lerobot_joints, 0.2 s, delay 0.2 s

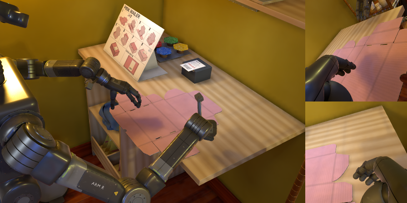R joints 42 19 -14 79 45 -71 52, 630 -162 997, 9 76 -65, 93 -30 -23, 56, tips 15 13 125, 21 83 126, 4 87 125, -12 85 122, -28 87 109. L joints 42 49 -48 114 53 -53 12, 476 129 969, 18 -16 -97, -73 64 -24, 96, tips 15 12 123, 21 -106 124, 4 -106 125, -13 -107 122, -28 -104 102. Torso joints 357. Base. Camera -66 -849 1797, 47 67 -58, 83 -55 4
{"right_j1.pos": 42.2, "right_j2.pos": 19.5, "right_j3.pos": -14.0, "right_j4.pos": 79.2, "right_j5.pos": 45.3, "right_j6.pos": -70.7, "right_j7.pos": 51.7, "right_grip.pos": 59, "right_thumb_x.pos": 15.3, "right_thumb_y.pos": 13.4, "right_thumb_z.pos": 124.6, "right_index_x.pos": 21.0, "right_index_y.pos": 82.6, "right_index_z.pos": 125.6, "right_middle_x.pos": 4.1, "right_middle_y.pos": 87.2, "right_middle_z.pos": 125.4, "right_ring_x.pos": -12.4, "right_ring_y.pos": 84.8, "right_ring_z.pos": 121.7, "right_little_x.pos": -27.7, "right_little_y.pos": 86.7, "right_little_z.pos": 109.2, "left_j1.pos": 41.7, "left_j2.pos": 48.5, "left_j3.pos": -48.3, "left_j4.pos": 114.4, "left_j5.pos": 53.0, "left_j6.pos": -52.6, "left_j7.pos": 11.9, "left_grip.pos": 100, "left_thumb_x.pos": 15.0, "left_thumb_y.pos": 12.2, "left_thumb_z.pos": 123.0, "left_index_x.pos": 21.1, "left_index_y.pos": -105.7, "left_index_z.pos": 124.2, "left_middle_x.pos": 3.6, "left_middle_y.pos": -106.1, "left_middle_z.pos": 125.2, "left_ring_x.pos": -12.5, "left_ring_y.pos": -106.9, "left_ring_z.pos": 121.6, "left_little_x.pos": -28.1, "left_little_y.pos": -104.4, "left_little_z.pos": 102.2, "t1.pos": 356.6, "forward.pos": 0.0, "left.pos": 0.0, "turn_left.pos": 0.0}

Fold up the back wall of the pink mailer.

{"right_j1.pos": 38.1, "right_j2.pos": 15.8, "right_j3.pos": -6.8, "right_j4.pos": 78.4, "right_j5.pos": 47.2, "right_j6.pos": -64.5, "right_j7.pos": 60.6, "right_grip.pos": 62, "right_thumb_x.pos": 15.2, "right_thumb_y.pos": 8.7, "right_thumb_z.pos": 124.6, "right_index_x.pos": 21.0, "right_index_y.pos": 84.9, "right_index_z.pos": 125.5, "right_middle_x.pos": 4.1, "right_middle_y.pos": 84.1, "right_middle_z.pos": 125.4, "right_ring_x.pos": -12.4, "right_ring_y.pos": 84.6, "right_ring_z.pos": 121.7, "right_little_x.pos": -27.7, "right_little_y.pos": 86.8, "right_little_z.pos": 109.2, "left_j1.pos": 41.7, "left_j2.pos": 48.5, "left_j3.pos": -48.3, "left_j4.pos": 114.4, "left_j5.pos": 53.1, "left_j6.pos": -52.6, "left_j7.pos": 11.9, "left_grip.pos": 100, "left_thumb_x.pos": 15.0, "left_thumb_y.pos": 12.0, "left_thumb_z.pos": 123.1, "left_index_x.pos": 21.1, "left_index_y.pos": -105.6, "left_index_z.pos": 124.2, "left_middle_x.pos": 3.6, "left_middle_y.pos": -106.2, "left_middle_z.pos": 125.1, "left_ring_x.pos": -12.6, "left_ring_y.pos": -106.9, "left_ring_z.pos": 121.5, "left_little_x.pos": -28.2, "left_little_y.pos": -104.3, "left_little_z.pos": 102.2, "t1.pos": 356.6, "forward.pos": -0.1, "left.pos": 0.0, "turn_left.pos": 0.0}
